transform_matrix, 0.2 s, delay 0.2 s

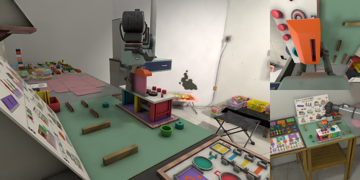R 569 -435 107, 0 0 -100, 1 -100 0, 25. Camera 1064 -766 269, -79 54 -28, 56 83 1
matrix: 1.000 0.012 0.000 0.569 0.012 -1.000 -0.004 -0.435 0.000 0.004 -1.000 0.107; gripper: 0.025

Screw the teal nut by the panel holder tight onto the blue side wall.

matrix: 1.000 0.012 0.000 0.568 0.012 -1.000 -0.003 -0.435 0.000 0.003 -1.000 0.152
